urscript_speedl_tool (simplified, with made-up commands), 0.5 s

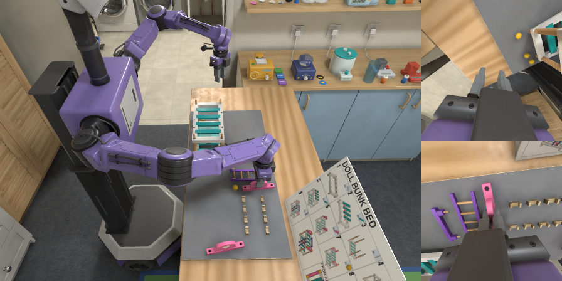R 179 878 606, 0 100 0, 8 0 -100, 11. L 37 736 1122, 0 100 -1, -66 0 -75, 30. Base. Camera 926, -1 72 69, 100 1 0

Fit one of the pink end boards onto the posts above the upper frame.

right: speedl(in_tool([-0.025, -0.019, -0.083, 0.00, 0.00, 0.00]), a=5)
right: rq_move(255)
left: speedl(in_tool([0.000, 0.000, 0.000, 0.00, 0.00, 0.00]), a=5)
left: rq_move(174)
set_base([0.000, 0.000, 0.000])
